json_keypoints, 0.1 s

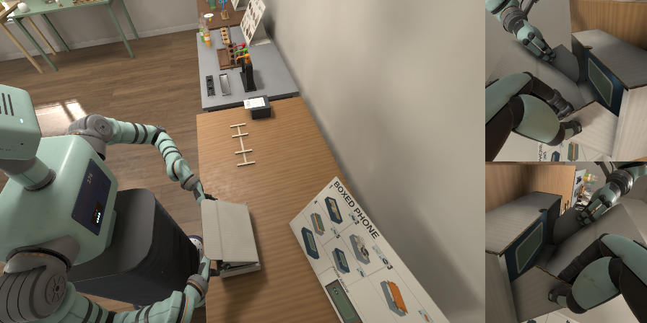R 420 -175 909, 77 16 -61, -9 99 14, 0, tips 11 25 104, 15 36 103, 4 36 104. L 415 31 909, 78 -13 -62, 4 99 -15, 0, tips 12 -32 104, 17 -43 104, 4 -44 104. Base. Camera 515 -382 1692, 2 61 -79, 98 -15 -9
{"right": {"points": [326.7, -194.4, 982.1, 420.5, -185.2, 907.1, 418.7, -165.5, 910.0], "thumb": [11.2, 24.9, 103.8], "index": [15.2, 36.2, 103.1], "middle": [3.6, 36.1, 104.4]}, "left": {"points": [321.8, 46.1, 982.9, 415.5, 40.9, 907.4, 414.7, 21.1, 910.4], "thumb": [12.4, -32.2, 103.6], "index": [17.1, -43.0, 103.9], "middle": [3.8, -44.2, 104.2]}, "base": [0.0, 0.0, 0.000]}

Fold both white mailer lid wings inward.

{"right": {"points": [320.9, -195.8, 967.8, 418.0, -185.8, 897.2, 415.9, -166.1, 900.0], "thumb": [13.4, 38.1, 100.1], "index": [16.2, 31.1, 100.7], "middle": [4.1, 33.7, 103.2]}, "left": {"points": [315.4, 46.7, 967.6, 413.0, 42.3, 897.2, 412.0, 22.5, 899.9], "thumb": [14.9, -43.1, 99.8], "index": [16.8, -37.7, 101.6], "middle": [3.8, -43.5, 103.6]}, "base": [0.0, -0.2, 0.000]}
